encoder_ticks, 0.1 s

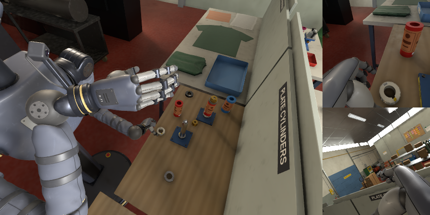R joints 74 6 -44 126 16 -81 111, 455 115 698, 32 93 -18, 89 -23 38, 96, tips 15 -12 123, 21 106 124, 4 106 125, -13 107 122, -28 104 102. L joints -13 2 -11 108 -49 -96 136, 377 321 64, 48 26 -83, 48 -88 0, 56, tips 15 2 124, 15 -96 125, 6 -44 74, -10 -40 66, -21 -39 59. Torso joints 835. Base. Camera 569 -141 918, -20 58 -79, 94 35 2
2889,2115,1548,3478,2233,1131,3308,96,15,-12,123,21,106,124,4,106,125,-13,107,122,-28,104,102,1903,2069,1923,3280,1489,955,3593,56,15,2,124,15,-96,125,6,-44,74,-10,-40,66,-21,-39,59,835,0,0,2048

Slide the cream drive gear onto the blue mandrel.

2889,2115,1548,3477,2233,1131,3308,96,15,-12,123,21,106,124,4,106,125,-13,107,122,-28,104,102,1906,2069,1925,3269,1491,962,3597,55,15,-1,124,15,-93,125,6,-44,75,-10,-41,66,-21,-38,59,835,0,0,2048
